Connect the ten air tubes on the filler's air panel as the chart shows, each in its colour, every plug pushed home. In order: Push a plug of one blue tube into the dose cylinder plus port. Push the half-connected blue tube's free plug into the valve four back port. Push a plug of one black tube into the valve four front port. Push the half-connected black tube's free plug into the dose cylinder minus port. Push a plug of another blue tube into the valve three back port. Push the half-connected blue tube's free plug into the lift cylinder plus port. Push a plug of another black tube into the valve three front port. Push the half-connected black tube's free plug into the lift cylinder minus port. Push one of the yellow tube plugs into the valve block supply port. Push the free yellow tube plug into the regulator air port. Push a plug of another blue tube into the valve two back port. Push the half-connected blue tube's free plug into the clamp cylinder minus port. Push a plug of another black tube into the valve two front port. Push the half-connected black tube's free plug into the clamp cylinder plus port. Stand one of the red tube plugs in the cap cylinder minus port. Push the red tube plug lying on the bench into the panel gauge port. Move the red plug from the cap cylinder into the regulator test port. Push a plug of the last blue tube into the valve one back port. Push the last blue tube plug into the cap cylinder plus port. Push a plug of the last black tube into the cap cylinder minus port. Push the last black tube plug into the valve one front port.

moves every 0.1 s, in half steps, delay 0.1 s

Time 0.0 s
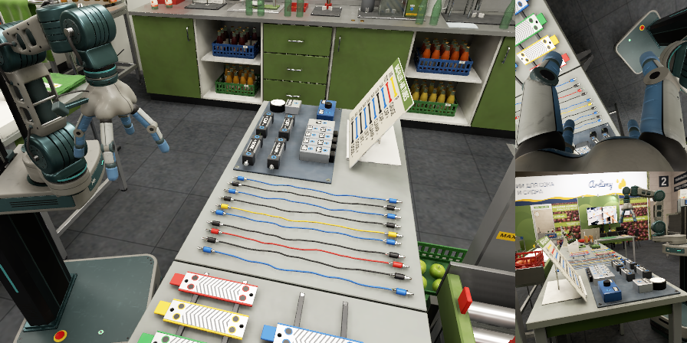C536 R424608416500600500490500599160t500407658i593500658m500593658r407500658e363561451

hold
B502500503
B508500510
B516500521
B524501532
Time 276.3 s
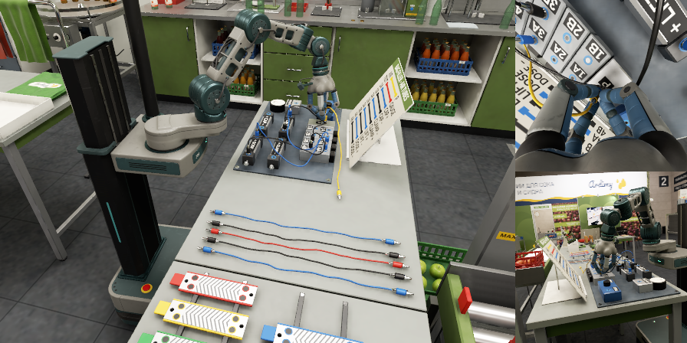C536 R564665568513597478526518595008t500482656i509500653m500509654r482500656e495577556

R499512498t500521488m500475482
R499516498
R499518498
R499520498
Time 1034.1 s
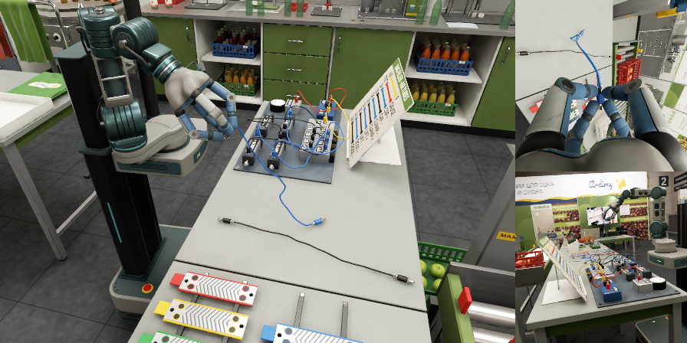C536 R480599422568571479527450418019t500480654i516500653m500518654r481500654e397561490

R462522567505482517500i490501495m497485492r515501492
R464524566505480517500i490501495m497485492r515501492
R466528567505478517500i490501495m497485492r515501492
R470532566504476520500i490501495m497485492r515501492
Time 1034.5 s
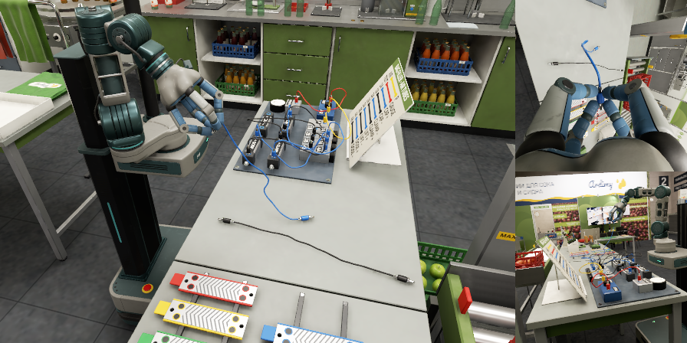C536 R472604437561579490544456422019t500480654i516500653m500518654r481500654e393561496

R474536564503474521500i490501495m496485492r515501492
R481542556503470523500t499509495i490501495m496485492r516501492
R491548543502470523500t499509495i490501495m496485492r516501492
R504556529500470524500i490501495m496485492r516501492
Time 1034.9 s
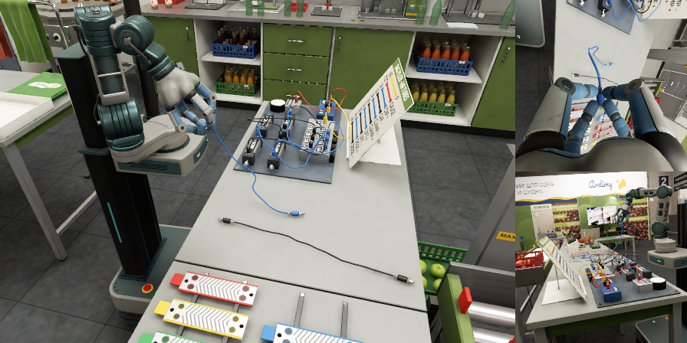C536 R467613449549587502565465432019t500480654i516500654m500518654r481500654e393562497

R513564518499470522500t499509496i490501495m496485492r515501492e516498471
R518570512498470521500t499509496i490501495m496485492r516501492
R521574508496470519500t499509496i490501495m496485492r516501491
R525576507494472520500i491501495m496485491r516501491
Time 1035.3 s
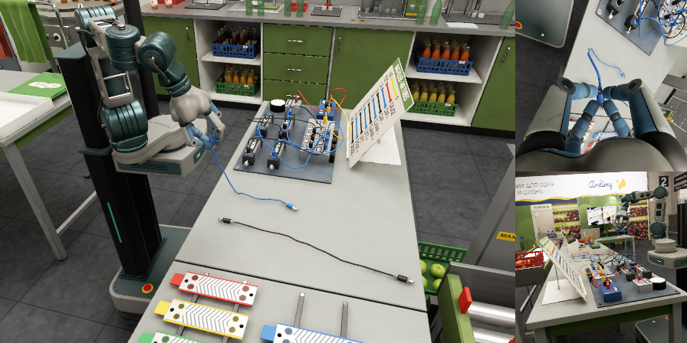C536 R470628453533594510583476450019t500480654i516500654m500518654r481500654e397561491

R525578502494472520500i491501495m496485491r516501491
R527576497491472519500i491501495m496485491r516501491
R531574491488470518500t499509496i491501495m496485492r516501491
R533572485488470518500t499509496i491501495m496485492r516501491
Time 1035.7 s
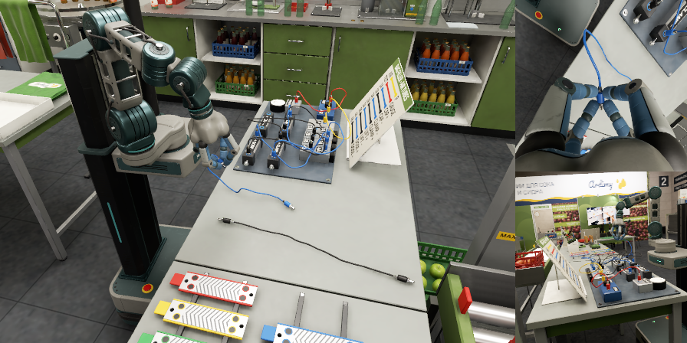C536 R476645452517598510595486471019t500480654i516500653m500518654r481500654e408561483

R535568480488472516500t499509496i491501495m496485492r516501491
R541566473487474515500i491501495m496485491r516501491
R546562471488474512500i491501495m496485491r516501491
R550560469489476509500i491501496m496485492r516501491
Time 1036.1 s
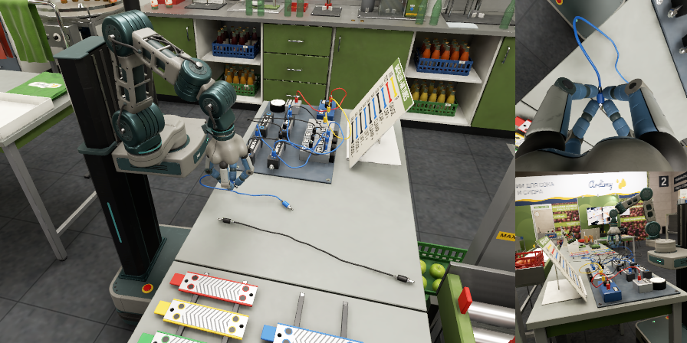C536 R483660447504600505600496492019t500480654i516500653m500518654r481500654e424562475

R554554469492478506500i491501496m496485492r516501491
R559548470493480503500i491501496m496485492r516501491
R565544469495484502500i491501496m496485492r516501491
R567540468496486500500i491501495m496485492r516501491e569534469
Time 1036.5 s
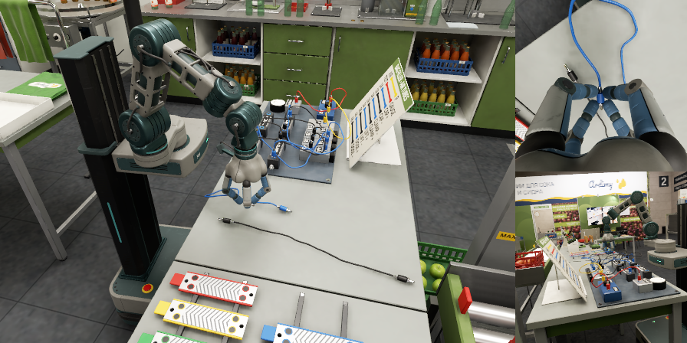C536 R495671441499600502600501508019t500480654i517500654m500518654r481500654e442567469

R570536467497486499500i491501495m496485492r516501491
R570530467497488499500i491501495m496485492r516501491
R573526468499492498500i491501496m496485492r516501491
R571522468499494498500i491501496m496485492r516501491
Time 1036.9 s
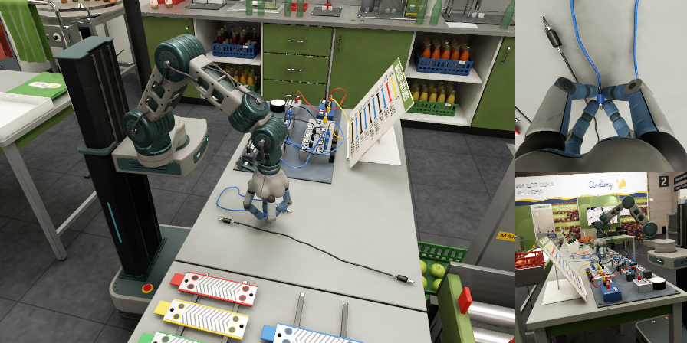C536 R511678435499600501599501517019t500480654i516500654m500518654r481500654e457575463

R565518469498496496500i491501496m496485492r516501491
R556514473i491502496m496485492r516501491
R541508480497498499500i491502495m496485492r516501491
R526504484i491502495m496485492r516501491
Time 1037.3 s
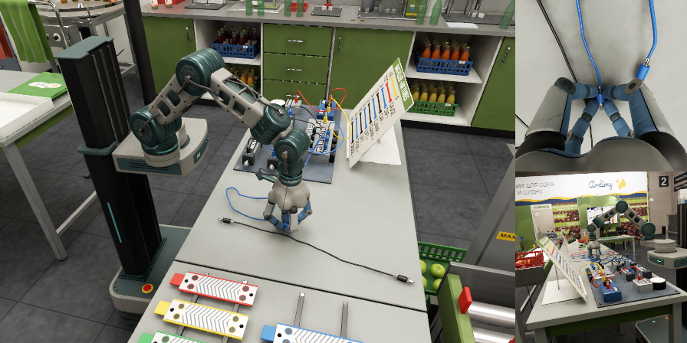C536 R522680429499600501598501519019t500480654i517500654m500518654r481500654e467581459

R514504492i491502495m496485492r516502491
R505504496499502498500i491502496m496485492r516502491
Ri491502496m496485492r516502491
Ri491502496m496485492r516502491
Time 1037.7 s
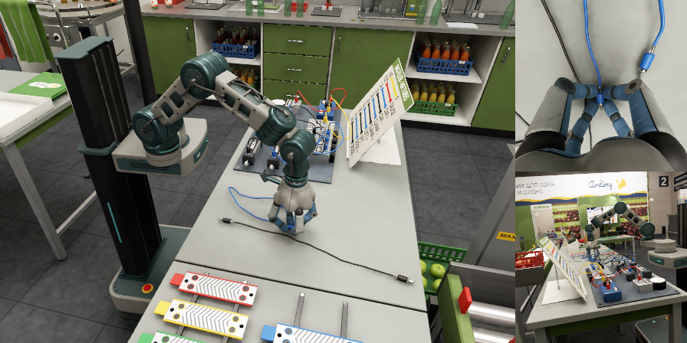C536 R524681428500600500598500519019t500480654i517500654m500518654r482500654e468582459

Ri491502496m496485492r516502491
Ri491502496m496485492r516502491
Ri491502496m496485492r516502491
Ri491502496m496485492r516502491
Rt499508496i492502496m496486493r515502492
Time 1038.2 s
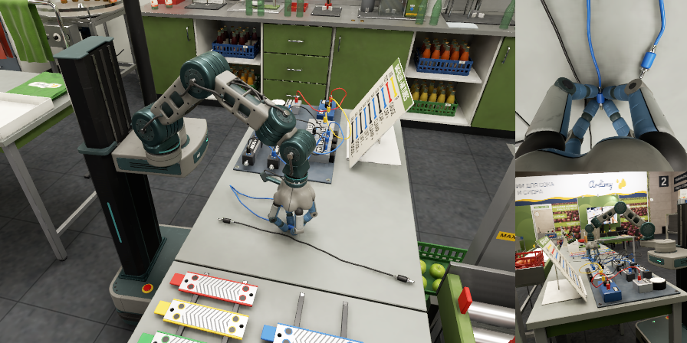C536 R524681428500600500598500519019t500480654i517500654m500518654r481500654e468582459

R500500500t499507496i494502496m496487493r514502492
Rt500504498i496501498m497492496r509501496
R500500500t500501500i499500500m500499499r502500499
Rt500498500i502500500m500502500r498500500
Rt500496500i504500500m500503500r496500500
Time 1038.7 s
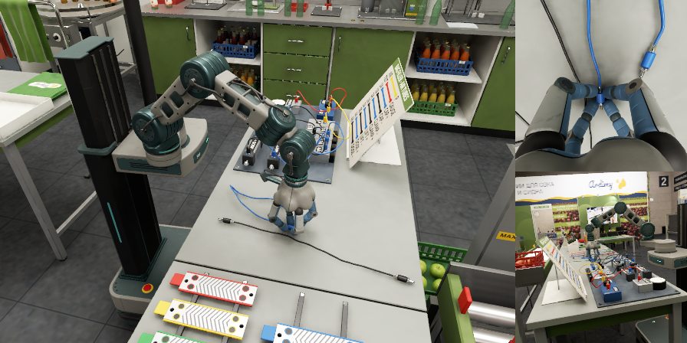C536 R524680428500600500598500519022t500479655i517500654m500520654r480500654e468582459

Rt500491501i511500501m500509501r491500501
Rt500485502i519500503m500517502r484500502
Rt500488502i516500503m500516503r484500502
R500500500t500490502r486500502
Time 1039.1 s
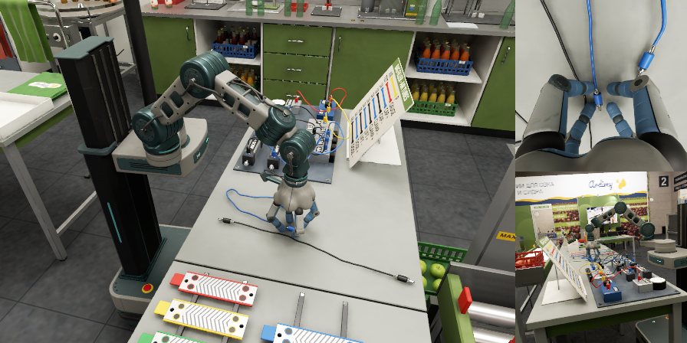C536 R524680428500600500598500519048t500466656i533500656m500533656r467500656e468582459

Rt500493502i505500501r490500502
Rt500494502i503500501m500503501r493500502
R500500500m500502501
R499490498t500499500i498500500m500499500r499500500
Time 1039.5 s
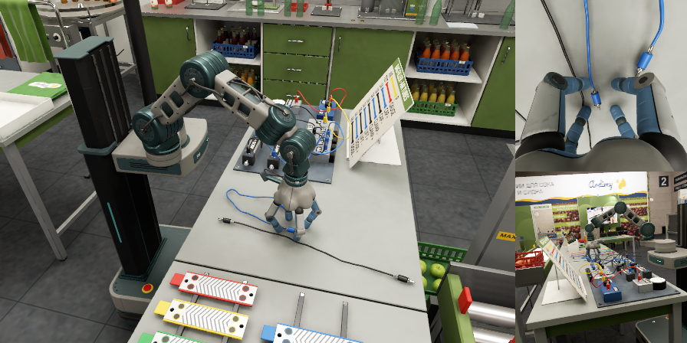C536 R524680428500600500598500519058t500460658i537500657m500538657r459500658e468582459

R497476499t500506498i492500498m500492498r509500498
R496454500t500512496i485500495m500485495r517500495
R494440501t500502500i499500500m500499500r502500500
R491434500t500501502i502500502m500501502r502500502
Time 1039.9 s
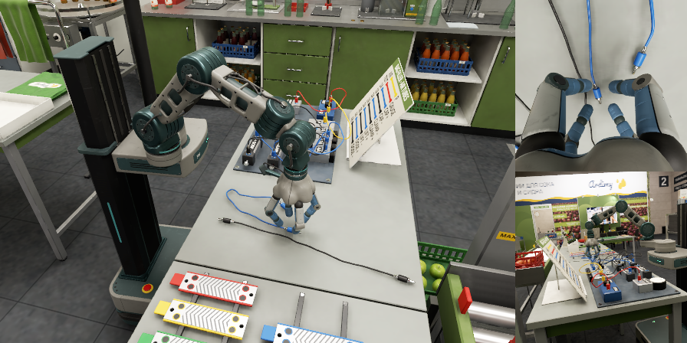C536 R523671428500600500598500519041t500468655i528500654m500528654r469500655e465578461

R488442499t500498501i502500501m500502501r499500501
R488456499t500500501i501500502m500501502r500500501
R493472499t500501500i500500501m500500501r501500500
Rt500505499i494500498m500494498r507500498
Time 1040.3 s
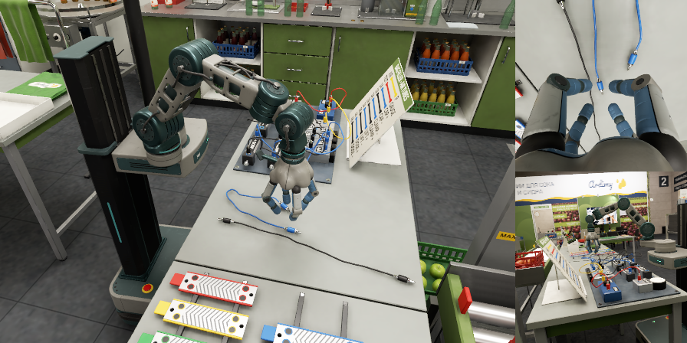C536 R521661428500600500598500519047t500466657i532500657m500532657r467500657e461575462

R500498500t500502500i499500500m500499500r501500500
R500500500t500504499i492500498m500492498r507500498
Rt500500501i501500501m500501501r499500501
R500498500502504499500t500501500i498500500m500498500r502500500
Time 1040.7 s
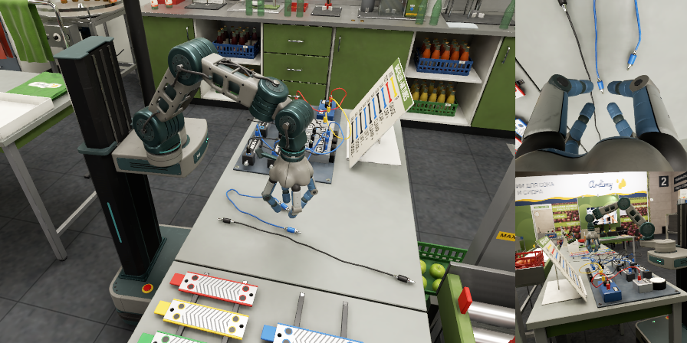C536 R521661428500600500598500519038t500470657i526500656m500527656r472500656e461575462

R501496502504512498500i503500501m500503501r499500501e493504494
R500492504505522496500t500504498i494500498m500494498r505500498
R499490507506530495500t500501501i500500501m500500501r500500501
R499488507508534492500t500501499i497500499m500497499r503500499
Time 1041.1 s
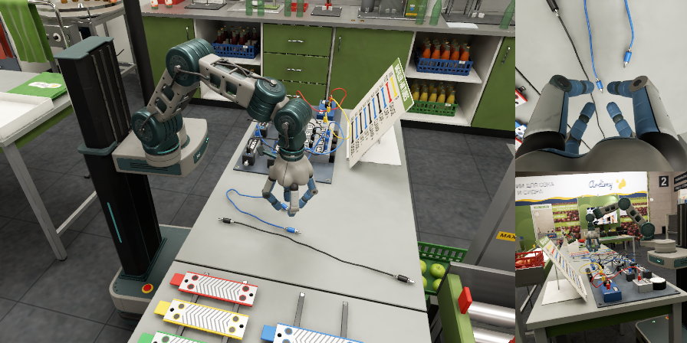C536 R521659429503600503600497504035t500472656i525500656m500526656r473500656e459574462

R500490509509536490500t500505498i492500497m500492497r509500497
R499490507509536490500t500501500i500500501m500500501r500500501
R497492508509534490500t500504499i495500498m500495498r505500498
R497494508508534488500t500507498i490500496m500490496r509500496
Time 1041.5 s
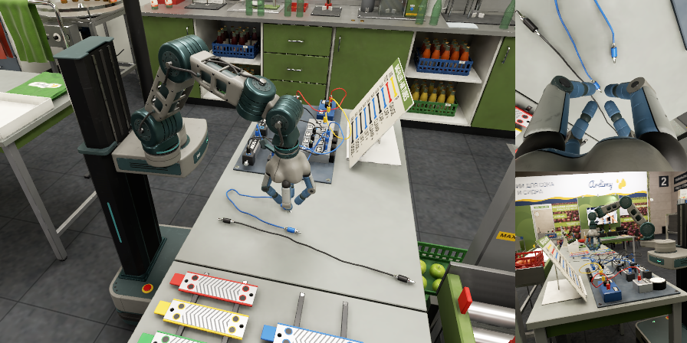C536 R521657431511599507597491477030t500474656i522500656m500523656r476500656e455572462

R497494508507534486500t500498501i503500501m500502501r498500501
R498492510507534486500t500500501i499500500m500498500r502500500
R499494512507534486500t500495503i510500504m500510504r491500504
R496496511504534485500
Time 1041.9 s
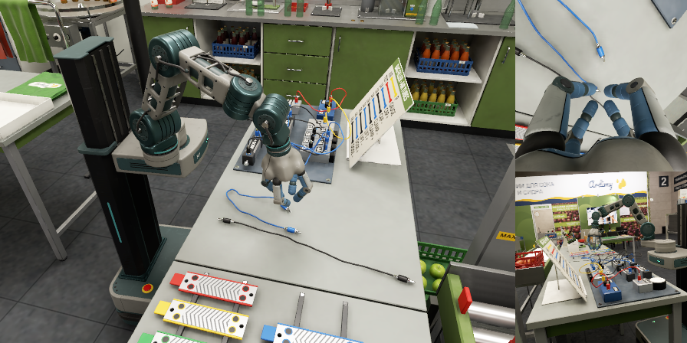C536 R521656433523597507586483453027t500475656i521500655m500521655r479500655e449569463

R495498509502534486500
R496498511502532484500
R496500511502532484500
R494500511502534484500
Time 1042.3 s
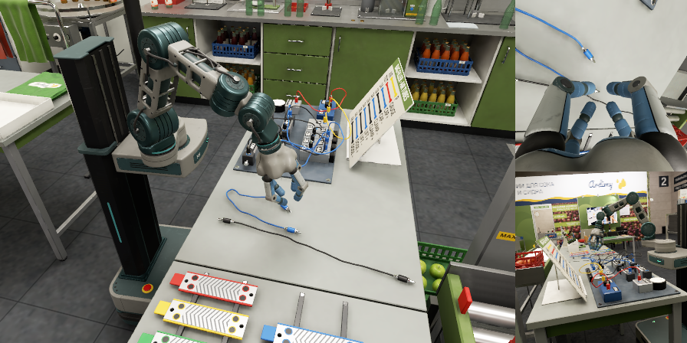C536 R520656435535594501569475432035t500473657i526500657m500527657r473500657e442566468

R495502513499534483500e461490522
R492502512497532484500
R490502513497532484500
R493502514496532482500
